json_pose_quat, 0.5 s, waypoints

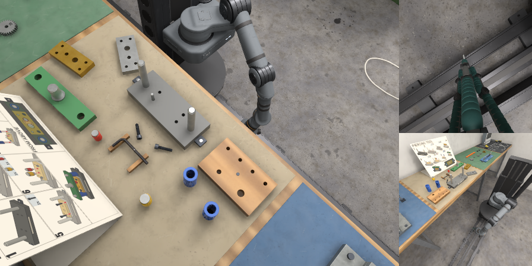R 432 -94 82, -17 -42 -89, -97 -10 23, 21. Base. Camera 659 -650 1564, -24 31 -92, 71 70 5
{"arm": {"position": [0.432, -0.094, 0.082], "rotation": [0.221, 0.738, -0.634, 0.073], "gripper": 0.021}, "base": [0.000, 0.000, 0.000]}

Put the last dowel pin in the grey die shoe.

{"arm": {"position": [0.429, -0.102, 0.057], "rotation": [0.220, 0.741, -0.631, 0.074]}}
